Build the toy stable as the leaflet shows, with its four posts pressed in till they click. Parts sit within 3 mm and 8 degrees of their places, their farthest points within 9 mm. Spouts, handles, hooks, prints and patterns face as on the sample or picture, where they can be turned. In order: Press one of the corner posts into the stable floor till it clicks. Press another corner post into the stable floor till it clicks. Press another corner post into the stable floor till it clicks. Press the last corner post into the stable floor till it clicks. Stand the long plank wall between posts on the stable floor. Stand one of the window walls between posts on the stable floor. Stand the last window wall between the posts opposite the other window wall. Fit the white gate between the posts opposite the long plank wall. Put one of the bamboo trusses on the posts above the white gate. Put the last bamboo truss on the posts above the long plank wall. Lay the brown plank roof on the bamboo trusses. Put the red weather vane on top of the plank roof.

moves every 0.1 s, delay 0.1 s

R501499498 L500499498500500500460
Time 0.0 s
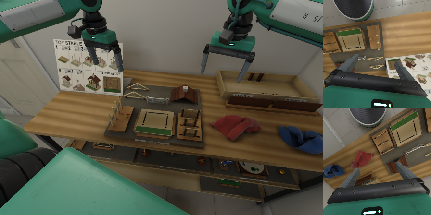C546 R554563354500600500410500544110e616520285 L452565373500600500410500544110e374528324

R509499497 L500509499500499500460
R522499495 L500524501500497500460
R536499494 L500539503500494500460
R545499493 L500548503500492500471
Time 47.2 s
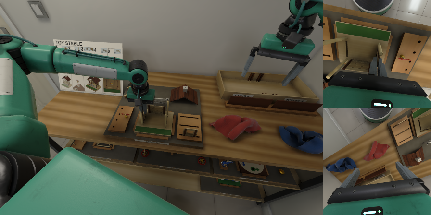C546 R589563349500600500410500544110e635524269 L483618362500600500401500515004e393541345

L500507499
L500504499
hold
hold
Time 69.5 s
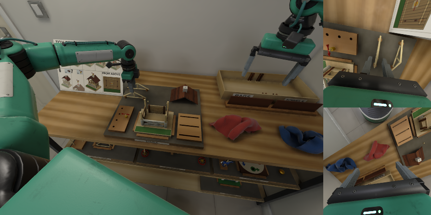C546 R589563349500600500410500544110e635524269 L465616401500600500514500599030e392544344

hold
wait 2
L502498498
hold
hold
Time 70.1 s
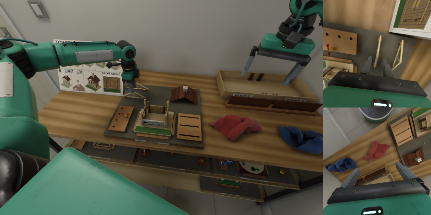C546 R589563349500600500410500544110e635524269 L465616401500600500514500599030e392544344

hold
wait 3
L500509499
L500519500
L500521499
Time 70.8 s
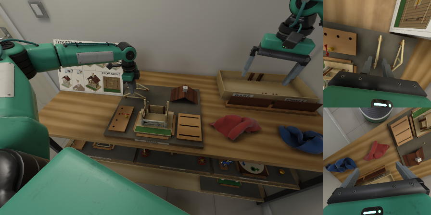C546 R589563349500600500410500544110e635524269 L465620402500600500514500599030e392546345

L501517499
L501509499
L500502498
L500498498501500500500
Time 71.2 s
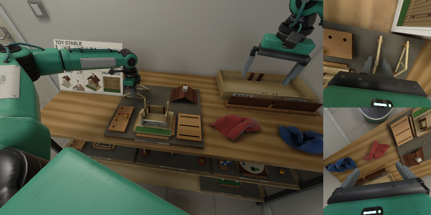C546 R589563349500600500410500544110e635524269 L465625401500600500514500599030e393547345

hold
hold
L500499499500500500470
hold
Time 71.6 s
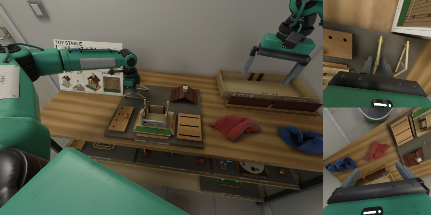C546 R589563349500600500410500544110e635524269 L465625401500600500514500599022e393548345

hold
hold
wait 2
L501487499
L501474498e501490500
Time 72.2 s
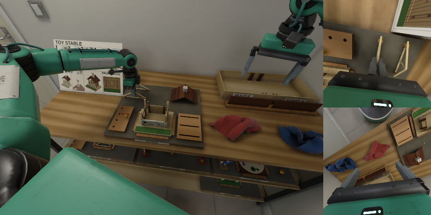C546 R589563349500600500410500544110e635524269 L465625401500600500514500599006e392547345

L503461494e499485498
L507455488
L513457478
L519463468
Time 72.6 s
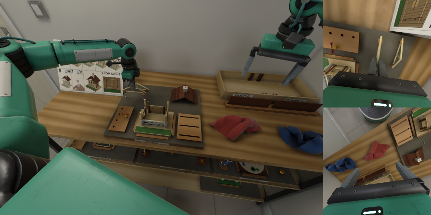C546 R589563349500600500410500544110e635524269 L467608398500600501514499599006e391541343

L522474460
L525482456e506489502
L526488454
L527490453
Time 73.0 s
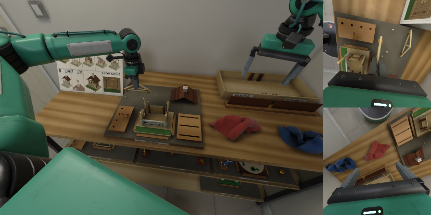C546 R589563349500600500410500544110e635524269 L477598381500600501514499599006e391537343

L527490454
L526491454
L526493454
L525495456e521489510
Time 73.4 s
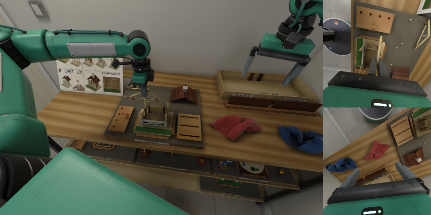C546 R589563349500600500410500544110e635524269 L486595364500600501514499599006e395535345

L519502467
L512508479
L505508490
L501504497
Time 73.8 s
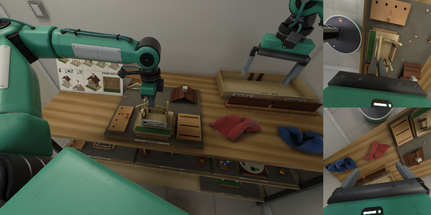C546 R589563349500600500410500544110e634524269 L495596349500600500515500599006e402533349

L500502499
hold
L500500499
hold
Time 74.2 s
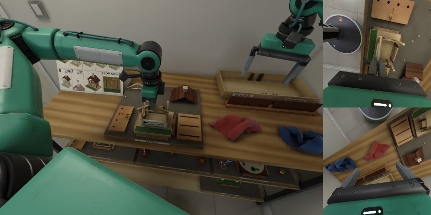C546 R589563349500600500410500544110e634524269 L495598349500600500515500599006e402533349

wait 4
L500500499
L500502499
L500505499
L500507498
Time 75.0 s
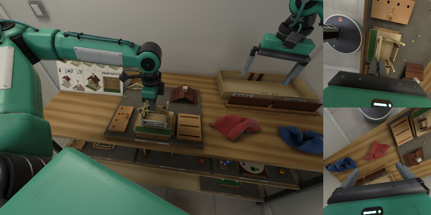C546 R589563349500600500410500544110e634524269 L495598349500600500514500599006e402533349

L500508498
L500508499
L500506499
L500503499500500501500
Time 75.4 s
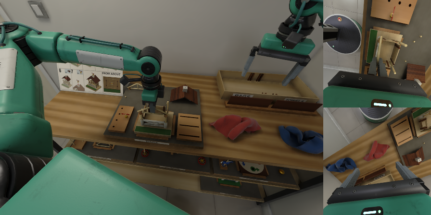C546 R589563349500600500410500544110e634524269 L495602349500600500515500599006e402535350

hold
hold
L500499499500500500500
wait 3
L500499499500500500525
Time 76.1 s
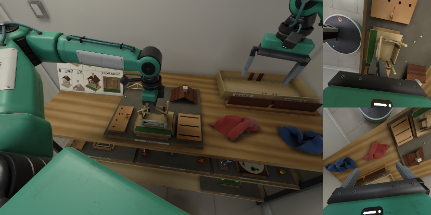C546 R589563349500600500410500544110e634524269 L495601349499600500515500599006e402535349

hold
hold
hold
L500495499
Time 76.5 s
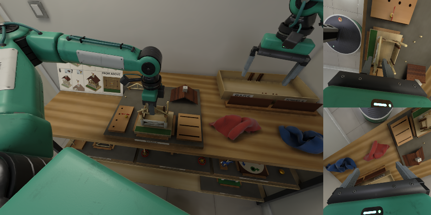C546 R589563349500600500410500544110e634524269 L495601349499600500515500599031e402535349

L500483499
L499471502
L496462509
L492465520
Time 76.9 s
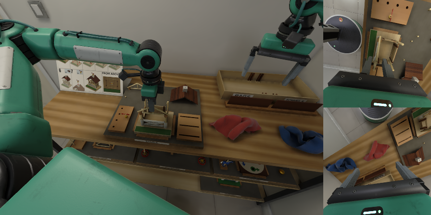C546 R589563349500600500410500544110e634524269 L494595349500600500514500599031e401533349

L487480533e493497495
L484498542e492502496
L483510544
L483516543
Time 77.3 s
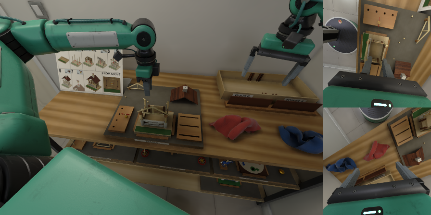C546 R589563349500600500410500544110e635524269 L489587366500600500515500599031e397533346

L483518542
L483519542
L484518542
L484518542e506507505
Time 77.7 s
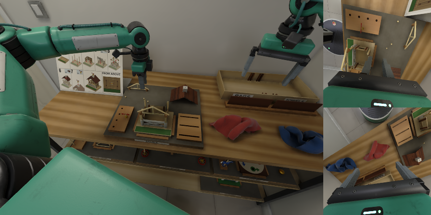C546 R589563349500600500410500544110e635524269 L482594382500600499515501599031e396537346

L484519542e508506506
L484518542e510506507
L484519542
L484519541
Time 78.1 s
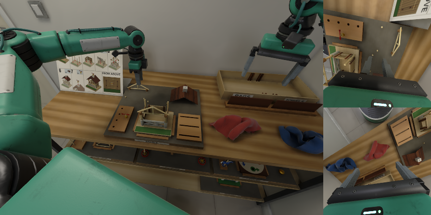C546 R589563349500600500410500544110e635524269 L474603404500600499515501599031e399540349

L486521539
L488521532
L493519519
L498514508
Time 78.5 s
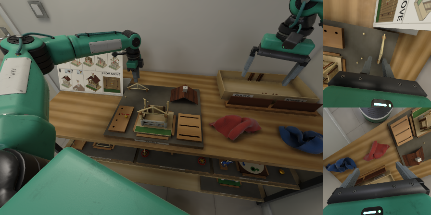C546 R589563349500600500410500544110e635524269 L468613420500600499514501599031e404545352

L500507502
hold
hold
L501499498
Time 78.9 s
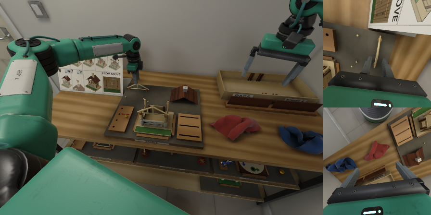C546 R589563349500600500410500544110e635524269 L468616421500600500515500599031e405546352

hold
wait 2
L501509498e505500502
L501519498e506505503
L501521499
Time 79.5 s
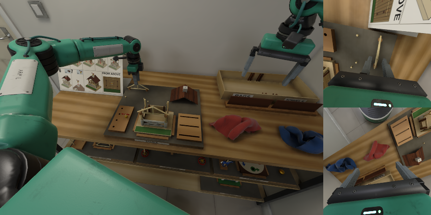C546 R589563349500600500410500544110e635524269 L468619421500600500515500599031e405546353

L500517499
L500509499
hold
L501498498
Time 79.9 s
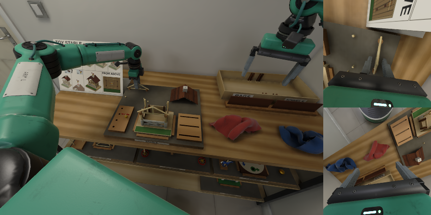C546 R589563349500600500410500544110e635524269 L468625421500600500514500599031e406549353

hold
L500499499501500500470
L500499499
hold
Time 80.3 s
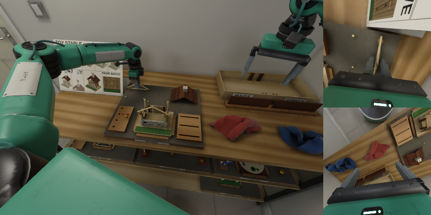C546 R589563349500600500410500544110e635524269 L468625421500600501515499599010e406549353

hold
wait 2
L501488498
L502477496
L508471485
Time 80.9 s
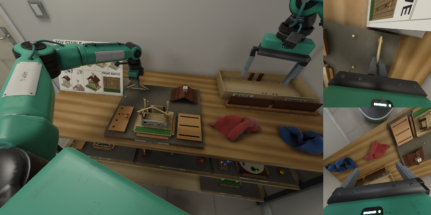C546 R589563349500600500410500544110e635524269 L468624421500600501515499599006e406548353

L515469474
L519471466e496487497
L522476462e497487497
L523479460499500500500e499489498
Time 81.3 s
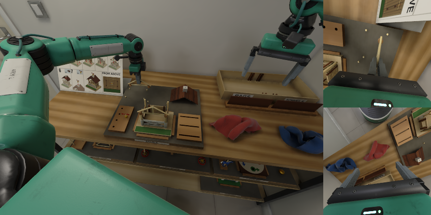C546 R589563349500600500410500544110e635524269 L473612412500600501515499599006e402543351

L523481460
L523481459
L523481459
L524482458
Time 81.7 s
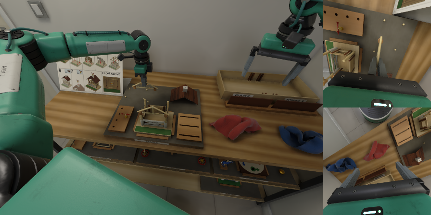C546 R589563349500600500410500544110e635524269 L484602392500600501514499599006e401538349

L524482459e510488503
L523484460
L522487462
L516496471
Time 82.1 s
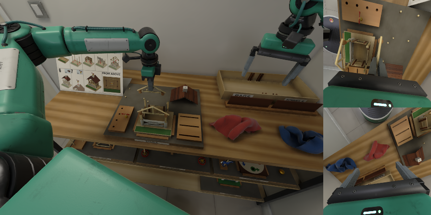C546 R589563349500600500410500544110e634524269 L494596375500600501515499599006e404534350

L510504481
L504506491
L501503497
L500501499
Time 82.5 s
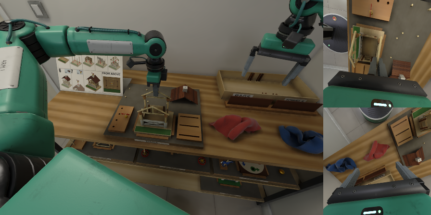C546 R589563349500600500410500544110e634524269 L498597368500600500515500599006e406534351

L500501499
hold
hold
hold
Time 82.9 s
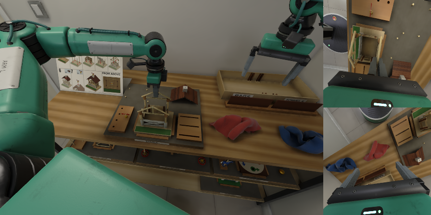C546 R589563349500600500410500544110e634524269 L498598368500600500515500599006e406535351

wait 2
L500500499
L500503499
L500505499
L500506499
L500508499
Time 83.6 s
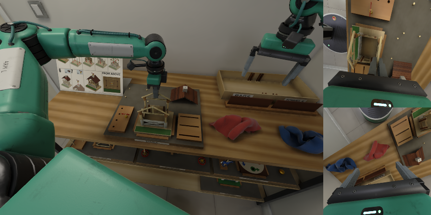C546 R589563349500600500410500544110e634524269 L498599369500600500515500599006e406535352

L500508498
L500506498
hold
L500502499
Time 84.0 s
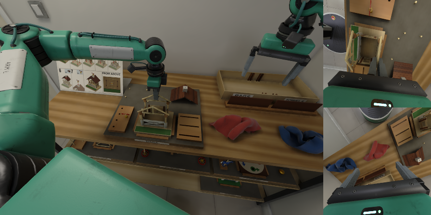C546 R589563349500600500410500544110e635524269 L498602369500600500515500599006e406537352

hold
L500499499
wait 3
L500499499501500500540
L500499499500500500540
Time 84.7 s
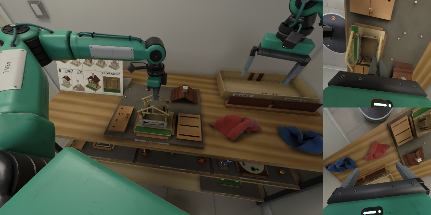C546 R589563349500600500410500544110e634524269 L498602369500600500515500599006e406536352

L500499499500500500539
hold
L501498498
L502489500
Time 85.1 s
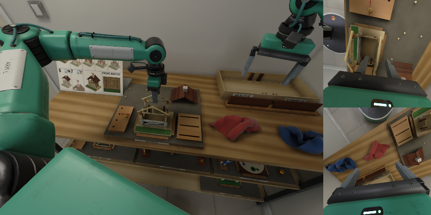C546 R589563349500600500410500544110e634524269 L498602369500600500515500599050e406536352

L504478502499500501500
L514474511
L526478522500500500500
L533491529e538493513
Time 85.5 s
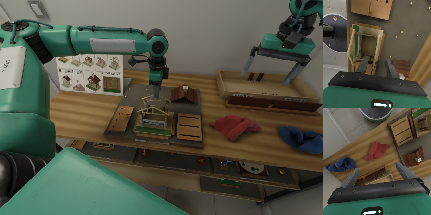C546 R589562349500600500410500544110e635524269 L502593372499600499515501599050e413533354

L536504531e543499514
L536513531e543505513
L536517531e545510512
L535517531e545511510
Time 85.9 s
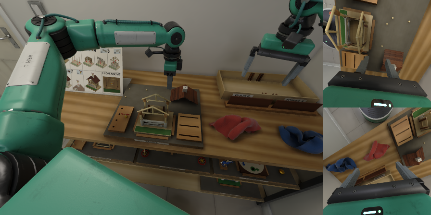C546 R589563349500600500410500544110e634524269 L517596386499600499515501599050e431534359

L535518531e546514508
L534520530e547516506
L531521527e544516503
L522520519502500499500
